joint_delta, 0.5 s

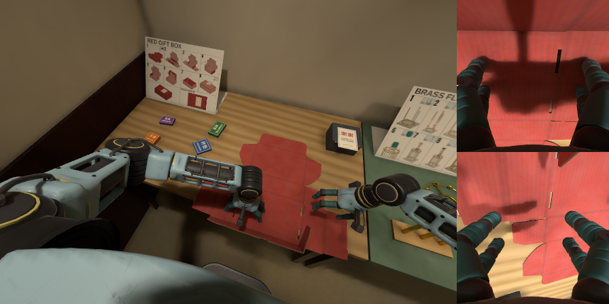R joints 52 57 -81 98 78 -57 -55, 445 -209 846, 5 30 -95, -7 95 29, 72, tips 19 -44 131, 19 44 131, -19 47 131, -19 -46 131. L joints 49 25 -92 95 50 -76 -13, 363 51 786, 0 0 -100, -3 100 0, 110, tips 19 65 132, 19 -62 133, -19 -65 132, -19 65 132. Torso joints 783. Base. Head 20 54. Camera 122 24 1473, 55 20 -81, 34 -94 0

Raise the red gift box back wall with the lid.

R396516614354819607091482t500508500i500490500m500490500r500510500 L472510462547395512578501t500501500i500496498m500498500r500500500 B500500500
